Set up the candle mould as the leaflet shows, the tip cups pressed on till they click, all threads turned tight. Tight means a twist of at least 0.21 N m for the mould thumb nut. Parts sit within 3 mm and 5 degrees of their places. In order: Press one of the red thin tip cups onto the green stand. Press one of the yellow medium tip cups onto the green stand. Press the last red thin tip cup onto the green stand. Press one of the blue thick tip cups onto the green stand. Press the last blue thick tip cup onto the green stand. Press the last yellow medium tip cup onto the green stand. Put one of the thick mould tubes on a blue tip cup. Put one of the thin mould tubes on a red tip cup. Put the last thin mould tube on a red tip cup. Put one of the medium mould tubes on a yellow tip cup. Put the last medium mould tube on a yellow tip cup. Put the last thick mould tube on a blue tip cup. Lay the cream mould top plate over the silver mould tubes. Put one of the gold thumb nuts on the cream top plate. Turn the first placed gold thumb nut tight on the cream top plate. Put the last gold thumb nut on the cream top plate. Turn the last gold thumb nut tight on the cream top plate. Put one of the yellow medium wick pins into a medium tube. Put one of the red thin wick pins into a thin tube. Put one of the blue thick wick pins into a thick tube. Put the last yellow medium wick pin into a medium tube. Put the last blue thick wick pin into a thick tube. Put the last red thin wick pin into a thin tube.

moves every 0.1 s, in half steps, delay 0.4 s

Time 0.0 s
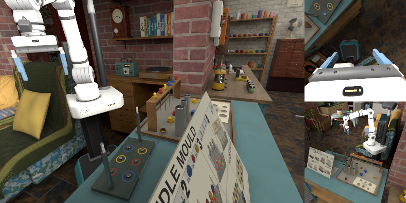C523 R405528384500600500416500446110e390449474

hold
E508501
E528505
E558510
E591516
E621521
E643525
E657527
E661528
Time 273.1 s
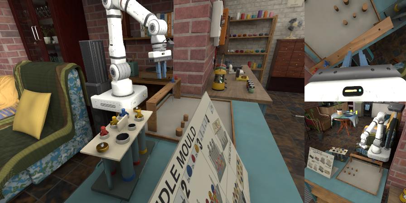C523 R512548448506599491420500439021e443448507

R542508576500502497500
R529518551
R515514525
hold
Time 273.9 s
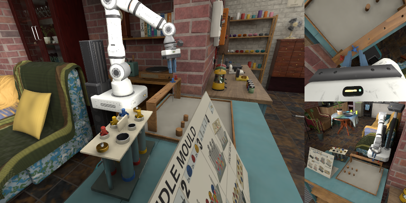C523 R528550479508599489419500442021e443448507

R500530500
R501538501499500499500
R500540500
R500532500
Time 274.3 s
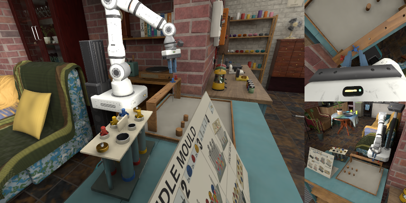C523 R528550478508599489419500442021e444448507

R500524500
R500512500
hold
hold
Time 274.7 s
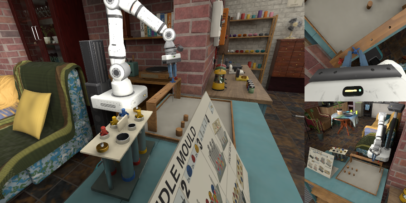C523 R528558479508599489419500442021e449448506

R500500500500500500478
hold
hold
hold
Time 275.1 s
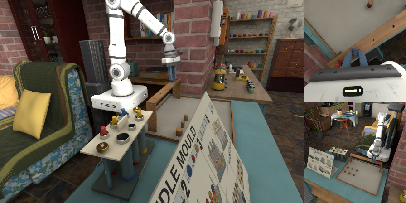C523 R528560479508599489419500442021e449448505

hold
hold
hold
hold
R500482500
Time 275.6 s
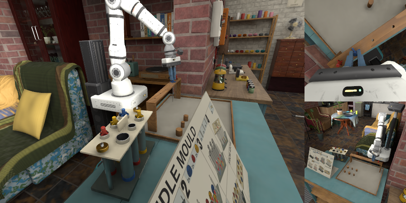C523 R528560479508599489419500442011e450448505

R500460500
R499434501
R499416501
R500398500
R500390500
R499388499
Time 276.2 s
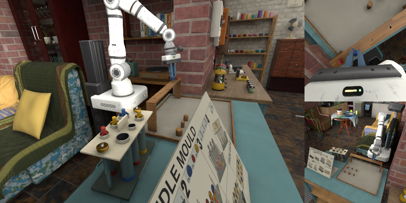C523 R528553479509599489419500442011e445448507

R497392492
R487408467
R477430439501498501500
R468460414
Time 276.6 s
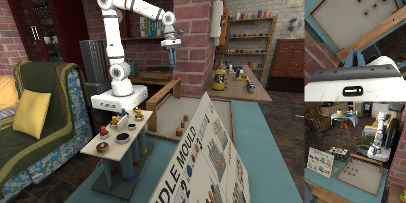C523 R528531479509599489419501442011e436448509

R461486400499498501500
R458500394497498500500
R460502393497498500500
R460502393499498501500
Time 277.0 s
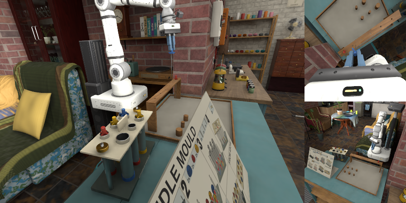C523 R523515467509599490419501441011e434448511

R461502391499498501500
R460502393497498500500
R460502393497498500500
R460502393499498501500
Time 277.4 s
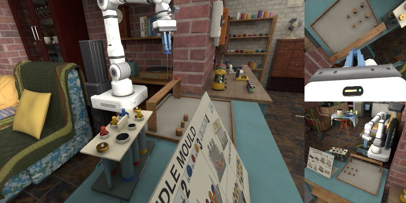C523 R515515446509599490420501440011e438448511

R460502393499498501500
R458502391499498501500
R458502391497498500500
R461502391497496500500
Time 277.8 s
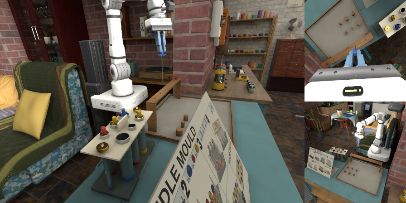C523 R507515423509599490421501438011e445448503

R460502393
R460502393499498501500
R460502393499498501500
R460504393
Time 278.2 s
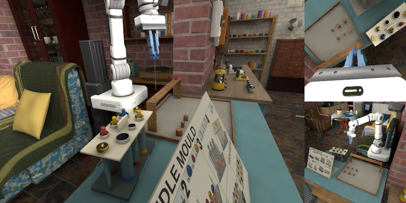C523 R498515401509599490423501437011e451449490

R460502393500498500500
R458500394500498500500
R460500393497498500500
R460502396497498500500
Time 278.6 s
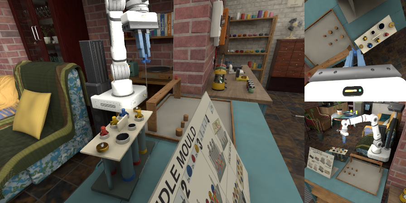C523 R490515379509599490424500436011e454454473

R461504397499496501500
R463516407
R471532425
R482552454499500499500
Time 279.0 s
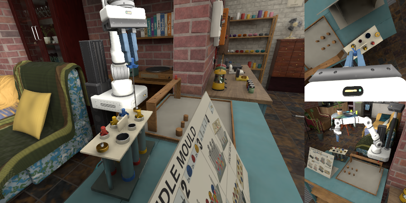C523 R481515357509599490425500434011e455464453

R493566480
R498578496
R500584500
R500590500
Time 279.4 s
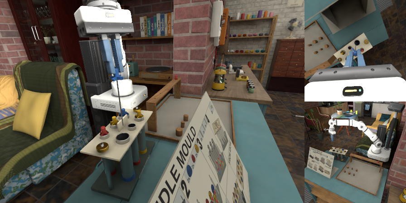C523 R475522341509599490426500433011e454476438

R500588500
R500578500
R500564500
R500536500
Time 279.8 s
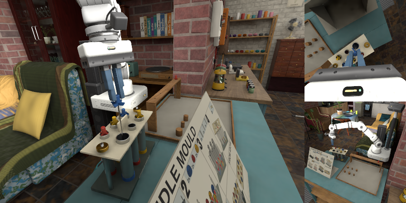C523 R475539340510599490426500433011e454476438

R500512503
hold
R500498500
hold
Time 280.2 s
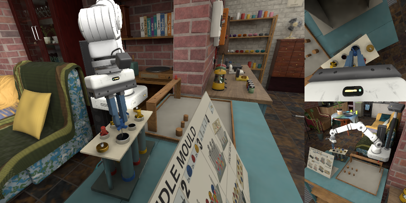C523 R475553340509599490426500433011e454477437

R500508500
R499516501
R499520501
R497520500
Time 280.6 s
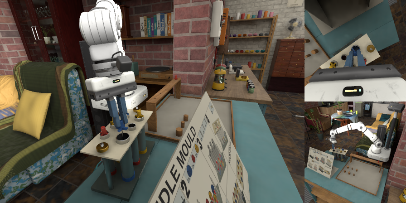C523 R475553340509599490426500433011e454477437

R499518499
R500516500
R501516501
R500514500
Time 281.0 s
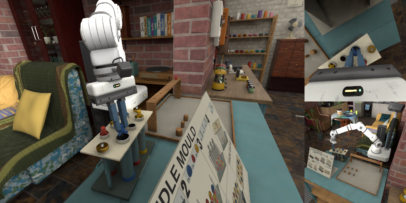C523 R475556341509599490426500433011e454478436

R500508500
hold
hold
R500502500500500500510
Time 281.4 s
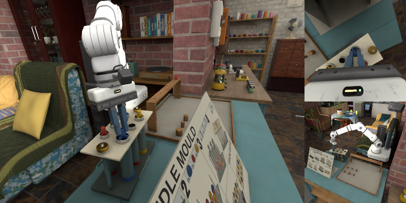C523 R475560341509599490426500433011e454478436

hold
hold
hold
R500486500
R500462500
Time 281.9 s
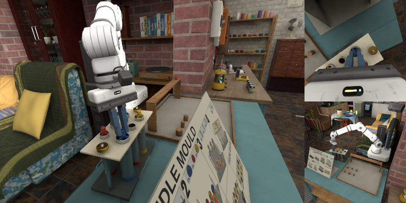C523 R475560341510599490426500433018e454478436

R508450521
R521458557501502501500
R532472586
R540484599503502503500
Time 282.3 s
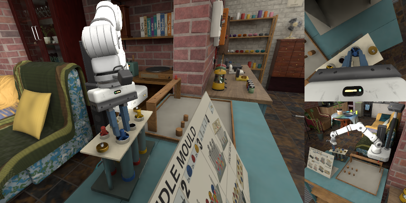C523 R475557340510599490426500433021e454478436

R540494602
R541498603503502503500
R540498604
R540496604504502501500
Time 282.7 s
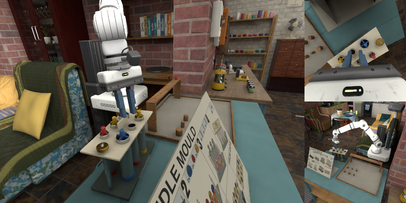C523 R481550356508599490425500434021e456467449

R539496603504502501500
R539496603
R540498604503502503500
R541498603
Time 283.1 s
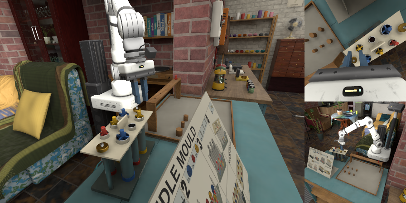C523 R489550377507599491424500435021e457458465

R540498602504502501500
R540496602504502501500
R539496603504502501500
R541498603504502501500
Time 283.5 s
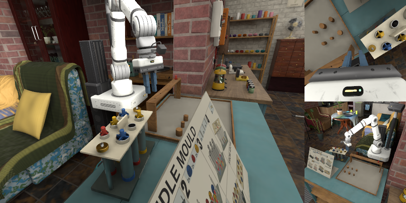C523 R498549399505600493423499436021e456452480

R541498603
R541496603503502500500
R541496603504502501500
R541496603504502501500
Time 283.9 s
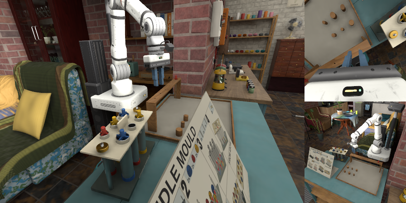C523 R506549421504600494422500437021e454449492

R541498603504502501500
R541498603504502501500
R541496603504502501500
R541496603504502501500
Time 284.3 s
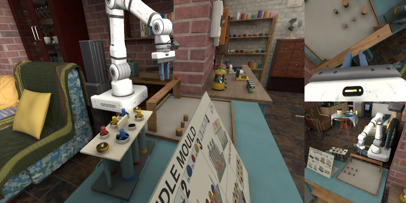C523 R514548442503600496421500439021e450448500

R541496603504502501500
R541496603
R543496601504502501500
R541496603
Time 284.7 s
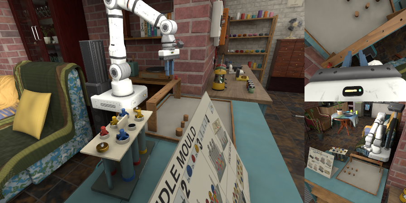C523 R522548464501600497420499440021e447448505

R538504589504502501500
R528514567503502500500
R519518539
hold
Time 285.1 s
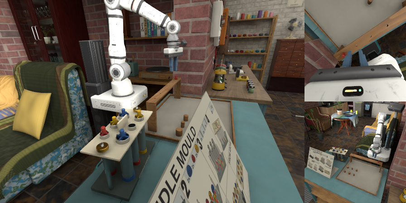C523 R530547485500600499419499441021e449448506

hold
R500500500
hold
R501508501
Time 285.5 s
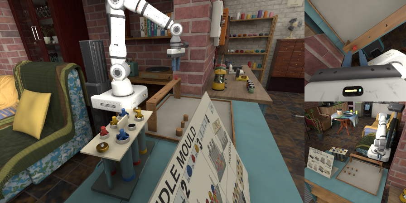C523 R534550495500600499419500442021e452448506

R503524500
R503536500
R503540500
R500536500
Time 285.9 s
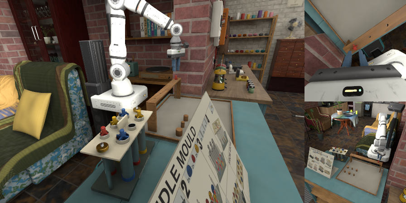C523 R534550495500600500419500442021e453448506

R500528500
R500518500
hold
hold
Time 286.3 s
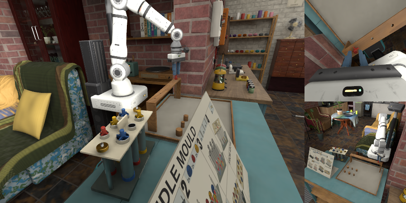C523 R535558495500600500419500442021e457449505

hold
R500500500500500500478
hold
hold
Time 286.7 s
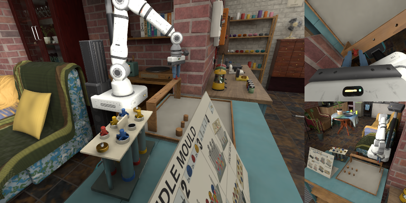C523 R535561495500600500419500442021e459449505

hold
hold
hold
hold
hold
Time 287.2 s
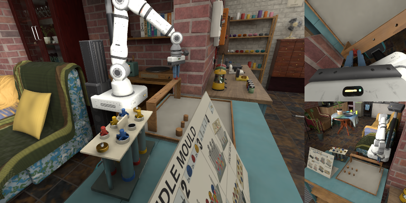C523 R535561495500600500419500442012e459449505

R500482500
R500460500
R500432500
R500414500
R500398500
R497390500
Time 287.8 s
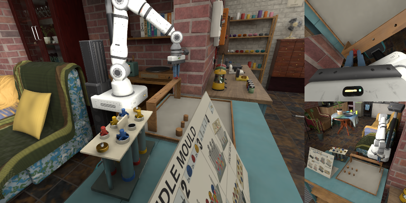C523 R535557495500600500419500442011e456449505

R499386499
R497390492
R486408465
R473432435
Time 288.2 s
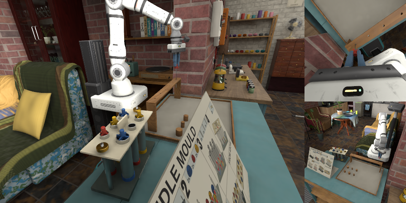C523 R535537495501600500419500442011e447448507

R463464410501498501500
R460488398
R458500394499498501500
R457502393497496500500
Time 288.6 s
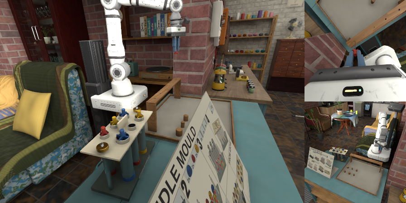C523 R532517488501600500419501442011e441448508

R455502392
R458502391
R458502391499498501500
R458502391
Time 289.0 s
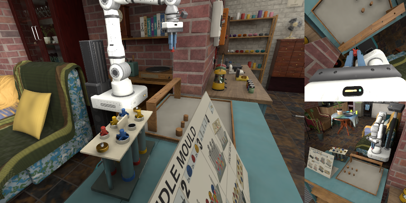C523 R524515467501600501420501440011e440448508

R455502392499498501500
R455502392497496503500
R457502390
R458502391497498500500
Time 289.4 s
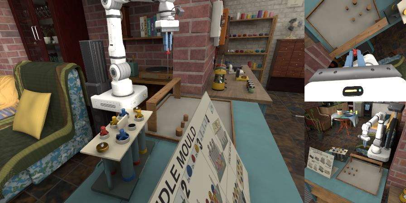C523 R515515445501600501421501439011e445448505

R458502391499498499500
R455502392
R457504390499498501500
R457504390499496501500
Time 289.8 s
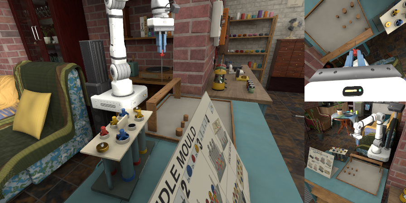C523 R506515422500600501422501437011e450448496

R457502390
R455502392
R457502393499498501500
R458502391
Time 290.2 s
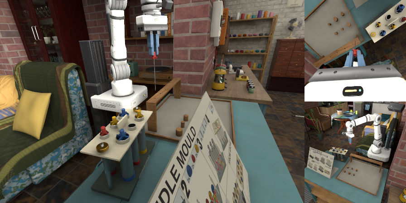C523 R497515400500600501423501436011e455451483

R457502393499496501500
R457504396
R462516405
R470532421499498499500
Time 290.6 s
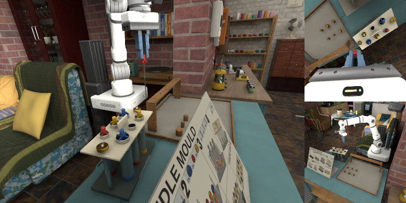C523 R488515378500600501424501435011e457458465

R482552451
R492566479
R499578499
R500584500
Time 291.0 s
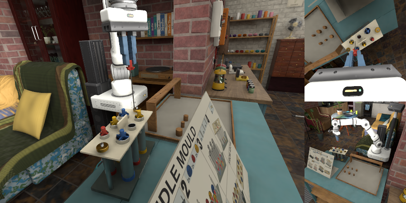C523 R480519358500600501426501433011e458469447

R500590500
R500590500
R500580500
R500564500
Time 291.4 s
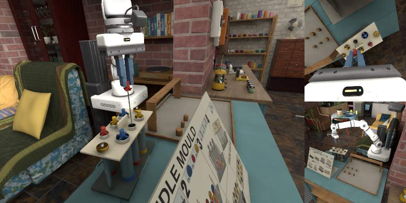C523 R479535355500600500426501433011e457470445

R500536500
hold
R500500500
hold
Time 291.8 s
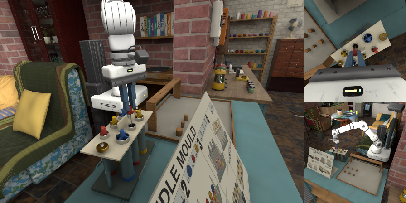C523 R479551355500600500426501433011e458472443

hold
R500506500
R499516501
R500522500
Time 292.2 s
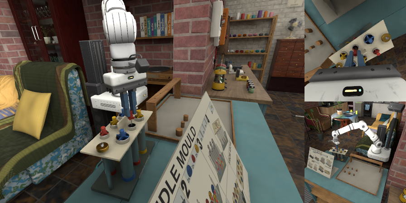C523 R479553355500600500426500433011e458472443

R500520500
R500516500
R500516500
R500514500
